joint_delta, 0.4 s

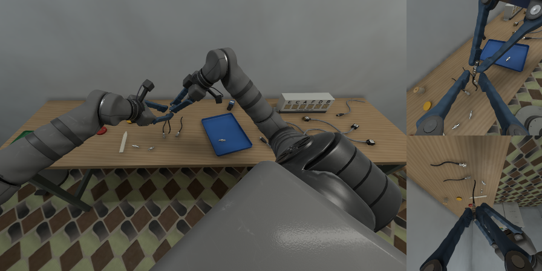R joints 20 46 4 121 -145 110 124, 529 -308 238, 52 43 -73, -74 66 -13, 9. L joints 78 4 -84 84 -121 49 147, 542 -275 219, 20 -75 -63, -94 3 -34, 23. Camera 78 -53 644, 49 -44 -75, -67 -74 0

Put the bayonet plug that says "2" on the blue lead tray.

R491522506511510501475491 L546561514571533534505500
